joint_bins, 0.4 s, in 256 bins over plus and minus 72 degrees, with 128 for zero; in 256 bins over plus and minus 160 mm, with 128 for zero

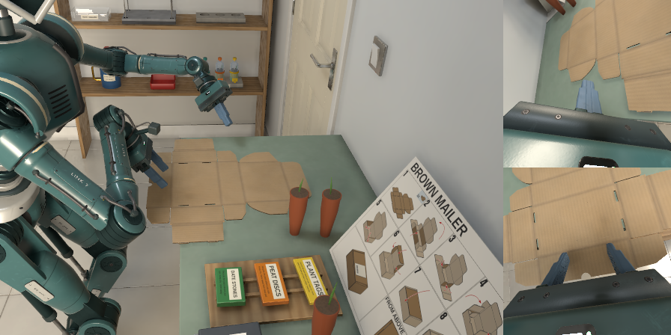R joints 45 16 -80 130 14 -115 86, 345 -18 894, 58 -1 -82, -1 -100 0, 70. L joints 39 53 -40 96 93 -52 81, 543 202 936, 42 -69 -60, -70 18 -70, 0. Torso joints 398. Base. Camera 412 -1056 1609, 14 82 -55, 99 -14 5

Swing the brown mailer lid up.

128 127 118 123 124 133 135 162 137 104 133 73 164 104 136 0 128 128 128 128
